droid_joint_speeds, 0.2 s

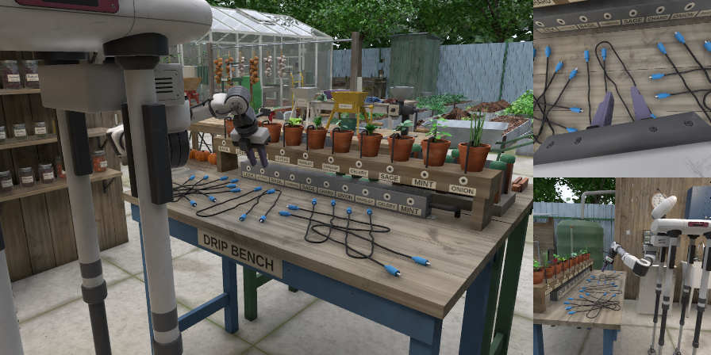R joints -78 83 72 141 -73 -98 -68, 637 78 152, 46 9 -88, 19 -98 0, 31. Torso joints 612. Base. Camera -272 -782 438, 71 65 -26, 67 -74 -1

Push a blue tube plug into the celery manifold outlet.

[0.89, 0.31, 0.42, -0.42, 0.33, -0.02, -1.06, 0.72, 0.007, 0.000, 0.000, 0.00]
